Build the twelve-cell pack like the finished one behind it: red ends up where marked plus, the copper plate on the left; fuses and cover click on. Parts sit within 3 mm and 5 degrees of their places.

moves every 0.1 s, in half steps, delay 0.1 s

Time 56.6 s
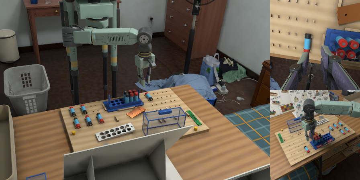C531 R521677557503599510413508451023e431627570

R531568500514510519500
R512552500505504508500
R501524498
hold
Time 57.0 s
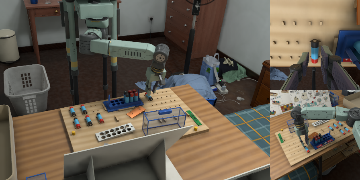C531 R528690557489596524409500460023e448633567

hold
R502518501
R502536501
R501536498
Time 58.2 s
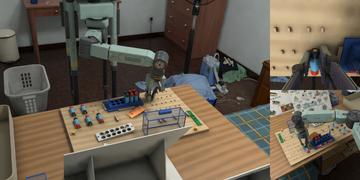C531 R529698557489597524409500459018e448637566

R502498501
R502490501
R500476500499500497500
R491446499492496490500
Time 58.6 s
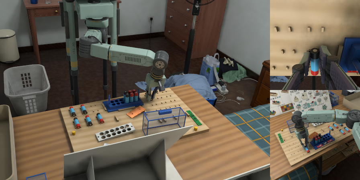C531 R529697557489597524409500459017e448637566

R483418497485492483500e449460510
R468406494476488475500e417460516
R454412490468484468500
R440426486464480460500
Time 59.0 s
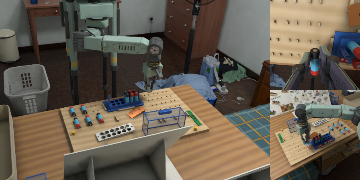C531 R525682557500599512411506454017e437629568

R437442484462480459500
R432458483462480459500
R431468482462478459500
R428478483462478459500
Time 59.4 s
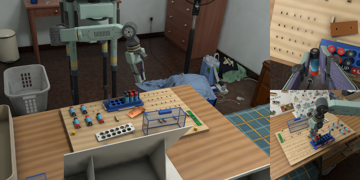C531 R512669553530594485423515438017e406629578

R429490481460480458500
R432502481460480458500
R435510480460478458500
R441524477462478459500
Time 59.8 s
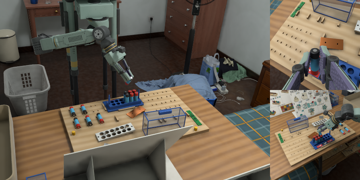C531 R496666549561572467439516422017e378653596

R449536475460480458500
R466552471462482459500
R488562471468484465500
R509560475478488479500
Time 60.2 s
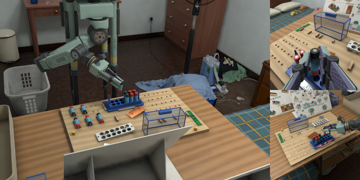C531 R486671545582542462454509412017e373692619

R521546482488494493500
R517524492
R507510497
hold
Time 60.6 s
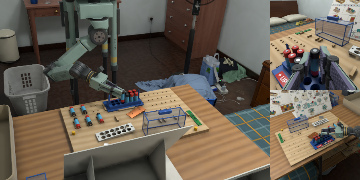C531 R488683540590525463461502408017e381707625

hold
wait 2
R500502500
R500506500
R500510500
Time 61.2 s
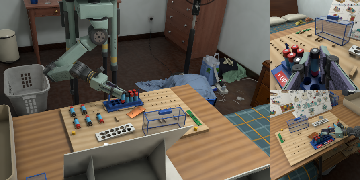C531 R488683540589526463461502408017e380706625

R500512500
R500512500
R500512500
R500512500
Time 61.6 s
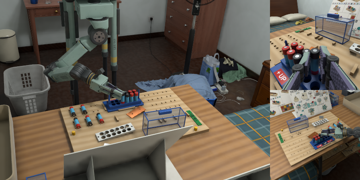C531 R488686540589525463461502408017e381708626

R500512500
R500510500
R500506500
hold
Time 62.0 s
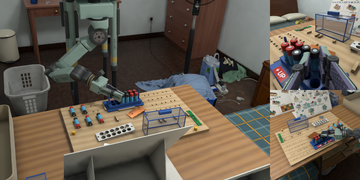C531 R488688540589525463461502408017e382709627

hold
R500500500498500499510
R500500500498500499505
hold
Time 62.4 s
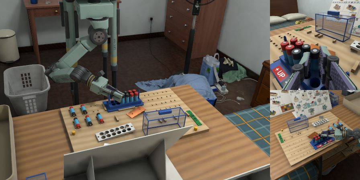C531 R488689540589525463461502408019e382710627

hold
R499498502
R481488507503502502500
R455472514506504506500
R432454521511506512500
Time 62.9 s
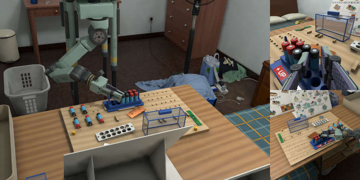C531 R487688540589526463461502408022e381709628

R416442520521510523500
R417444511528514530500
R419448501535516534500
R431458489539518536500
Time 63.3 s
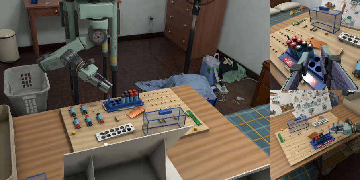C531 R472678544583540461455507411022e368691629

R444466481539520539500
R453474473542520543500
R462484471540520542500
R468494465540520542500
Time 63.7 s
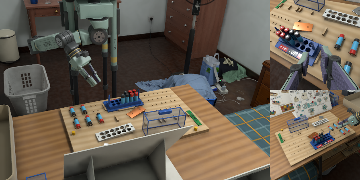C531 R458670541562571467439516422022e364658619

R471502463540520542500
R475510461540522542500
R481520459540522542500
R485534460538520541500
